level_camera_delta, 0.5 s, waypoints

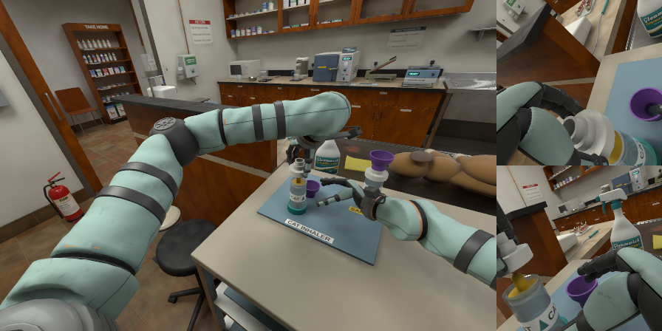R 179 359 439, -84 38 39, 40 -6 92, 80, tips 12 -7 104, 18 85 105, 3 86 105. L 119 295 468, -1 100 0, 30 0 -95, 49, tips 12 -10 105, 19 -71 105, 4 -71 106. Base. Camera 448, -4 51 86, 100 7 0

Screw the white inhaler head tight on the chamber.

R466516516500500500488t500511501i500494500m500495500 L499520497500500499485t502474495i499516498m501511498 B500500500
